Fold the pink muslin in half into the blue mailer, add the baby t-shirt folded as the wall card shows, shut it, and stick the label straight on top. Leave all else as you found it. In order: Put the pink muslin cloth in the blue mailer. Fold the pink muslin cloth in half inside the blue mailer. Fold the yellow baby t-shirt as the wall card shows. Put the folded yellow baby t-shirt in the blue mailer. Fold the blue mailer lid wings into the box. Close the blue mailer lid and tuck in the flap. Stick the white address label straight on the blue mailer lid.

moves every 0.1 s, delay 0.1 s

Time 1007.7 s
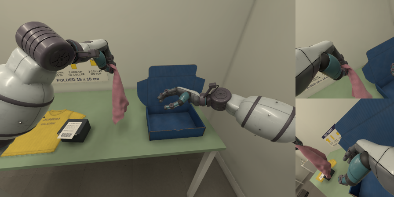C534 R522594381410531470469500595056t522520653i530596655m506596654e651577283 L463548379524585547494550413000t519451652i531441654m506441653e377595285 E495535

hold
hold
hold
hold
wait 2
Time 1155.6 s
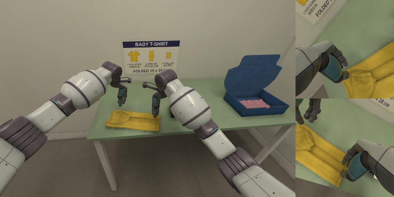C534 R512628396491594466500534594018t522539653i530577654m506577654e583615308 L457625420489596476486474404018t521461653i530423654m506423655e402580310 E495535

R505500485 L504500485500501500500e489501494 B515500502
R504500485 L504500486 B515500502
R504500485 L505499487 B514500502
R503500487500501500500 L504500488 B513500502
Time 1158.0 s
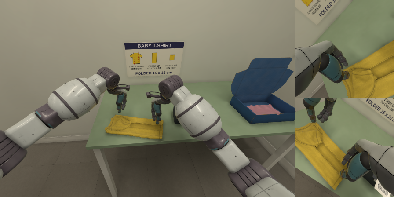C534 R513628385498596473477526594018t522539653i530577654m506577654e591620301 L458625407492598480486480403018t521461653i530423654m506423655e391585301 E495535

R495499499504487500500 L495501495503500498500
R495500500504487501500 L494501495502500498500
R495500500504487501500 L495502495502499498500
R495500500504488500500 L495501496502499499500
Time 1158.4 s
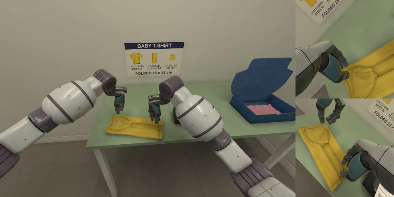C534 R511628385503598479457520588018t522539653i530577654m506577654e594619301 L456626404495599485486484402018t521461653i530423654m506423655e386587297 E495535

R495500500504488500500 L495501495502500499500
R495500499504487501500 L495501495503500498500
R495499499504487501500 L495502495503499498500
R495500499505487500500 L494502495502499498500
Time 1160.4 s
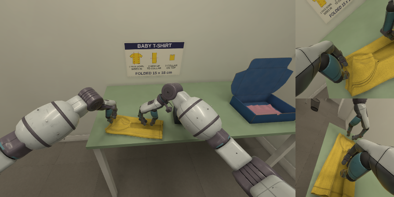C534 R501636386500600500403500522018t522539653i530577654m506577654e595617302 L446636395500600500488500401018t521461653i530423654m506423655e371594279 E495535

R500516500 L500517500
R500510500 L500510500
L500504500
hold
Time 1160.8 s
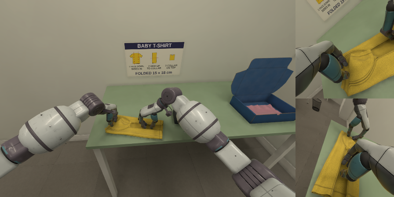C534 R501642386500600500402500522018t522539653i530577654m506577654e594619300 L446642395500600500488500401018t521461653i530423654m506423655e372597278 E495535

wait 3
R500501500
L500501500
R500502500
R500502500 L500502500
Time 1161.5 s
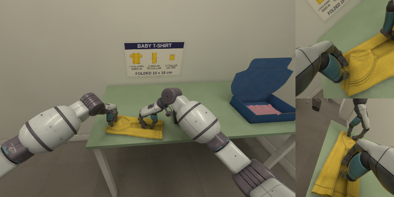C534 R501642386500600500402500522018t522539653i530577654m506577654e594619300 L446642395500600500488500401018t521461653i530423654m506423655e372597278 E495535

R500502500
R500502500 L500502500
hold
R500502500 L500502500i500500501
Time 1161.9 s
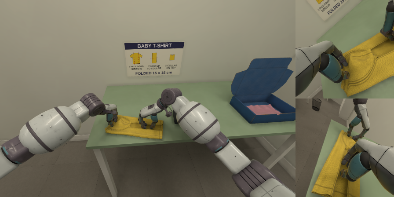C534 R501643386500600500402500522018t522539653i530577654m506577654e594620300 L446643395500600500488500401018t521461653i530423654m506423655e372597278 E495535

hold
hold
R499500500
hold
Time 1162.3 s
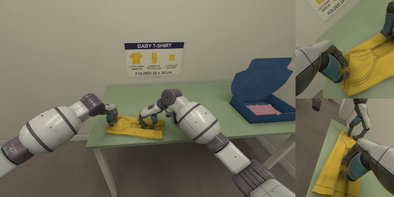C534 R501643386500600500402500522018t521539653i530577654m506577654e594620300 L446643395500600500488500401018t521461653i530424655m506423655e372597278 E495535

R500500500
R501501498500502500500 L501502502500502500500i500499500
R501501496500504500500 L502502505499504500500
R500502495500506500500 L504502507499506500500
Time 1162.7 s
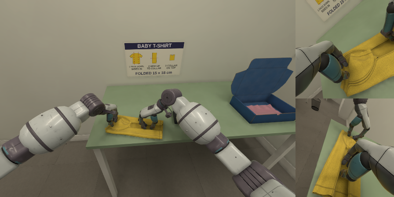C534 R501643385500600500403500524018t521539653i530577654m506577654e595621299 L447643396500600500486500401017t521461653i530425654m506423655e372597278 E495535

R500502494500508500500 L506501509500507500500i500497500
R500502492500509500500 L507501511500509500500
R501503491500510500500 L508502512500510500500
R501502492501510500500 L507501512500510500500i501498501
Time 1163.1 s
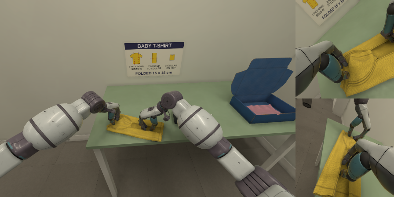C534 R501644382500600500406500534018t521539653i530577654m506577654e596622297 L449643399500600500475500403018t521461653i530424654m506423655e374596281 E495535

R501502492500510500500 L507501512500510500500
R501502492500510500500 L508501512499511500500i500498501
R500502492500510500500i500499501 L509502512499511500500i500498501
R500502492500510500500m500499501 L509502511500510500500
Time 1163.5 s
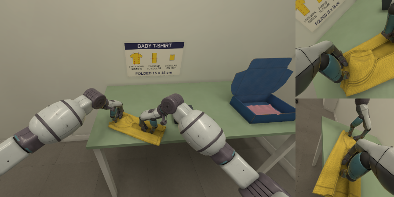C534 R501644379500600500412500548018t521539653i530577654m506577654e598625292 L452643404500600499461499408018t521461653i530423654m506423655e377595285 E495535

R499502493500510500500 L510502511500510500500
R498503493500510500500 L510502511500510500500
R497503493500510500500 L510502511500510500500
R497502493500510500500t501499501i500501500 L511502510500510500500
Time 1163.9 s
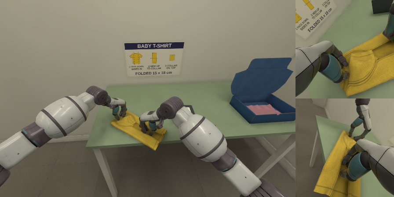C534 R501644376500600501421500562017t521539653i530576655m506576655e599629288 L456642409500600500446500416018t521461653i530424655m506423655e383594291 E495535

R497502493500510500500m500501500 L511502510500510500500
R497503494500510500500i500501499 L511502510500510500500
R496503495500509500500 L511502510500510500500i500497500
R496502495499509500500 L511502509499510500500
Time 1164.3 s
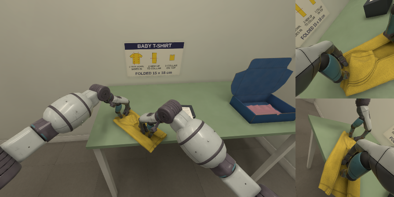C534 R499643373500600501431499572017t521539654i530577654m506577655e597632285 L461642413500600500435500424018t521461653i530423655m506423655e388593296 E495535

R495502495499510500500 L512502509499510500500
R495502495500510500500t501499500 L513502509500510500500i499497501
R495502495500510500500m500501499 L513502508500510500500
R495502495500510500500 L513502508500510500500
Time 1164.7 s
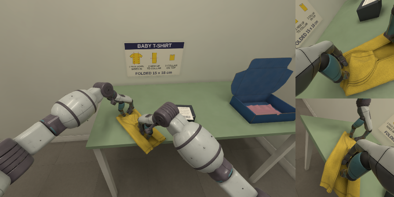C534 R498643371499600500442500581018t521539654i530577654m506577655e594635283 L466643417500600500424500435018t521461653i529423654m506423655e396592301 E495535

R495502496500510499500i500500501 L513502508500510500500i500498501
R494502497500510499500t501499499 L514502507500510500500
R494502498500510500500m500500501 L514502506500510501500
R494502498500510500500 L514502506500511501500i501498501
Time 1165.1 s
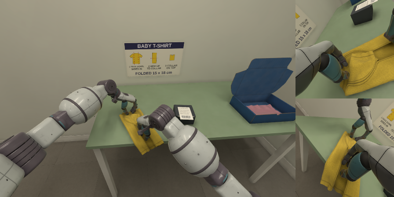C534 R495644370500600500454500589018t522539653i530577655m506578654e589637281 L472643420500600500415500447018t521461653i529423655m506423655e403590306 E495535

R494502498500510500500t501498500m500501500 L513502506500510500500
R494502499500510500500t500502500i500496499m500500499 L514502506500510500500
R494502500500510499500t500507499i500494498m500498499 L514502505500510500500
R493502500500510499500t501512497i500491497m500497499 L515502505499510501500i500497500
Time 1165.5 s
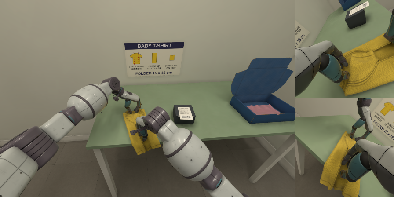C534 R493644369499600500466500594017t522539653i530575654m506577654e585639281 L477642422501600500409501458018t521461653i530423655m506423655e410589309 E495535

R494501500500509500500t501511497m500497499 L514502504499510501500
R494501499500508500500t500506498m500498500 L514501504500509501500
R495501499500508500500t499500500i500500501 L511501503500508500500
R495502499500506500500t499496502i500502501m500501501 L509502502500506500500
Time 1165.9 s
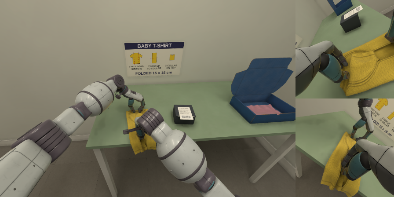C534 R491644369500600500478500598001t522550650i530568652m506574653e579641280 L482643423500600500404500471018t521461653i530423654m506423655e419586314 E495535

R497502500500504499500t500495502 L506501502500504501500
R499502500500502499500t500496502i500502501m500501501 L504501501500502501500
Rt500496501i500502501
Ri500502501 Li500499501
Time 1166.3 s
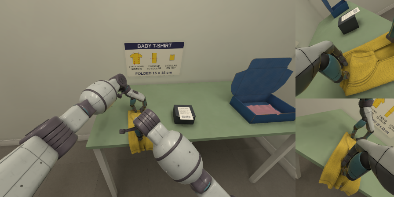C534 R490644369500600500484500599007t522545652i530570653m506574654e576642280 L484643424500600500403500476018t521461653i530422655m506423655e424584316 E495535

Rt500497501
R500502501t500497501
Li500499500
hold
Ri500502501
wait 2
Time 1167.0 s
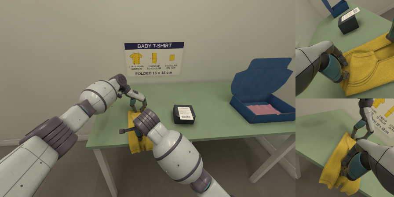C534 R490644369500600500484500599009t522544652i530570654m506575654e576642280 L485643424500600500403500476018t521461653i530423655m506423655e424584316 E495535

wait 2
Li499500500
R500500500 L499499500
R500495500 L499495499500499499500
R501491500501499500500 L499490499
R501488500 L498488499501499499500i501500500
R501490499t500497500i500505500m500502500 L499489499
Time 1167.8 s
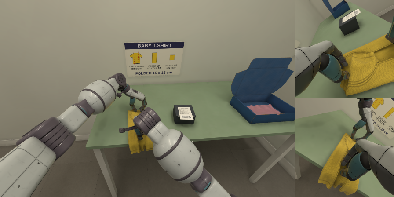C534 R490641368500600501483499599011t522542653i530572654m506575654e576641281 L484639423501600500403501475018t521461653i529423655m506423655e422584315 E495535

hold
L500499500500500499500
hold
hold
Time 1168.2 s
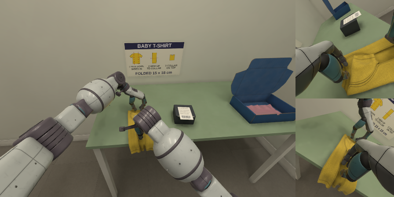C534 R490639368500600501483499598017t521539653i530576654m506577654e576641281 L484638423502600501403502475018t521461653i530423655m506423655e421584315 E495535

hold
R500500500501500501500e495504496
Re485510489
R500500500500500500500e476513484
Re472512483 L500500500
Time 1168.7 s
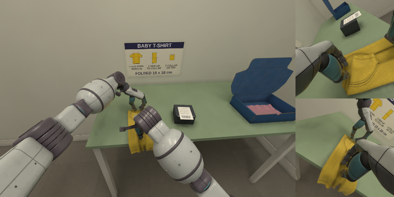C534 R490639368499600502483498598017t521540653i530577654m506577654e570644277 L484638423502600501403502475018t521461653i530423655m506423655e420584315 E495535

Re472512483
Re471512483
R500498500501500500500t500495500i500504500m500505500 L499497499500499500500t500504500i500497500m500496500
R501492499503499500500t500492500i500508500m500508500 L496490497500497499500t500507500i500493500m500493500
